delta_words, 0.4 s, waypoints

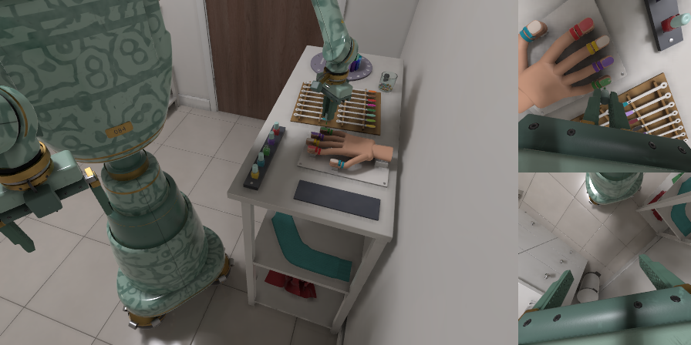R -312 427 292, 0 100 0, 81 0 59, 110. L 214 588 815, 0 100 0, -50 0 87, 15. Base. Camera 1486, 0 72 69, 100 0 0

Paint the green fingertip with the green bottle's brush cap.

R right 0 L left 10 down 7 tipaway 0 close 8 B500500500
